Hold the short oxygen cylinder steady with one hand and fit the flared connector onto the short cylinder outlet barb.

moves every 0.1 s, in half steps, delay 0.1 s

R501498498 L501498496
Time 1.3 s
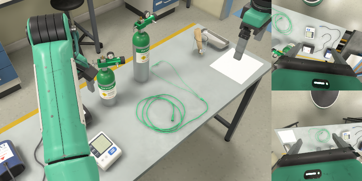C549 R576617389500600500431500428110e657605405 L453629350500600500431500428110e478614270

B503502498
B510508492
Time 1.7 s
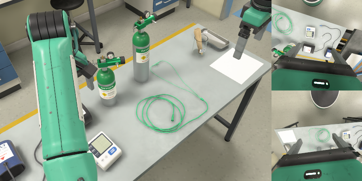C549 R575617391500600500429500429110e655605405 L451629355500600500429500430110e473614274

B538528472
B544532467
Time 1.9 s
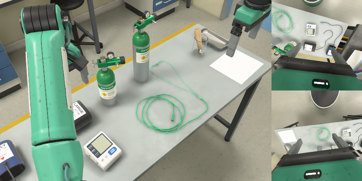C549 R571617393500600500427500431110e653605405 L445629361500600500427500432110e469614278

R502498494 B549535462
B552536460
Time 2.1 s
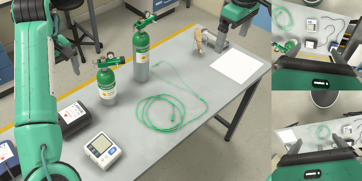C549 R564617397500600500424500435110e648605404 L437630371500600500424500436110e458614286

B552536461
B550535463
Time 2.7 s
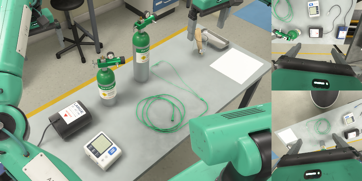C549 R548617410500600500414500448110e633605404 L419630405500600500414500449110e425614319

B511509491
hold
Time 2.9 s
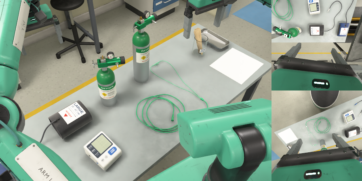C549 R546617412500600500413500450110e630605404 L417630410500600500413500450110e420614325

hold
hold
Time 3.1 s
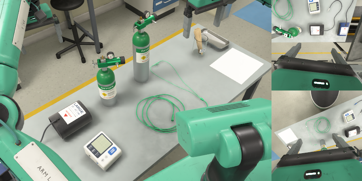C549 R547617412500600500413500450110e629605404 L417629410500600500413500451110e419614326

hold
hold
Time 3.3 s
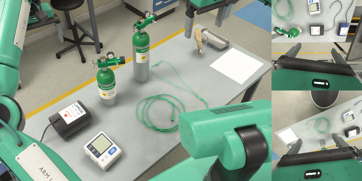C549 R547617411500600500413500450110e629605404 L418629410500600500413500451110e419614326

hold
hold
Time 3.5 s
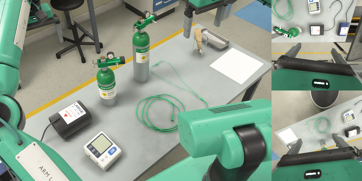C549 R547617412500600500413500450110e629605404 L417630411500600500413500451110e419614326

hold
R494516498500504500500e501496496 L504510499497492497500
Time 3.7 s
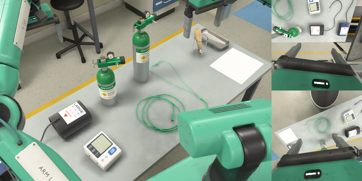C549 R547617412500600500413500450110e629605404 L418629410500600500413500451110e419614326

R487536500500508500492e504494493 L506524502492484493500e513502519
R481554501500510500500e502502501 L509536505484476489500e520500523
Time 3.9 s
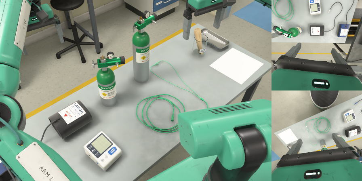C549 R546620412500600500412500452110e630604404 L418631411502600498415500447110e419615326

R479568502500514500490e499512510 L515542507483470487500e521502527
R477580501500516500500e499518516 L519550508482464484500e518510530
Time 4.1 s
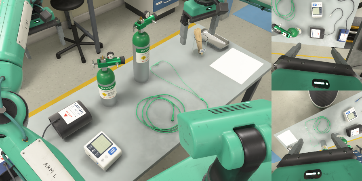C549 R544626412500600500410500456094e630604403 L419635411507599492421500439110e421614328

R479588502500516500492e498520520 L519552508480462482500e514518531
R479588500502518501500e498522520 L518554510482462478500e507528533
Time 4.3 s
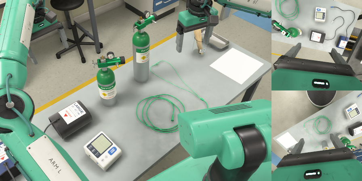C549 R541636413501600500408500462086e630606405 L421641413514598486430500428110e423615330

R482590499501518502491e496522520 L520554510484460476500
R484590499499518502500e496522520 L520554510486460477500
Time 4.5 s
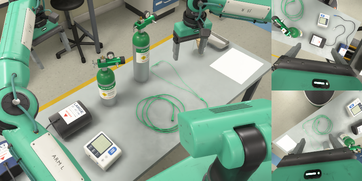C549 R539646413500600500405500468077e630608407 L423647414525595482442500419110e423617333

R488590498500518500492e494522519 L519552512487462475500
R490592499500516500500e492524519 L521552515489462474500
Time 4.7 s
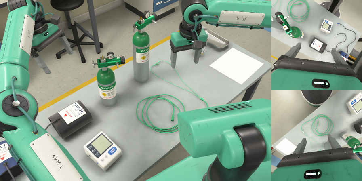C549 R537656414500600500403500475069e630610409 L426653416536592482455500411110e421621335

R492592500500516500492e492524521 L521552515491460474500
R492590498500518500500e489524522 L522550517493460473500
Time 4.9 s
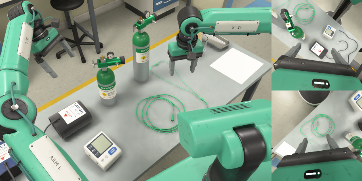C549 R536666414500600500402500481061e629613410 L428659418547587484468500405110e419627335

R495590496501518502492e490524520 L522550517496460472500
R496592499501518502500e487526521 L521552519498462472500
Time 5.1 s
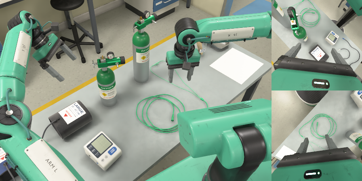C549 R535677414500600500401500488053e628615412 L430665420558581490483500401110e415631334

R496592499500518500491e483526522 L521550519500462471500
R497592497500516500500e480528523 L521548521502460471500
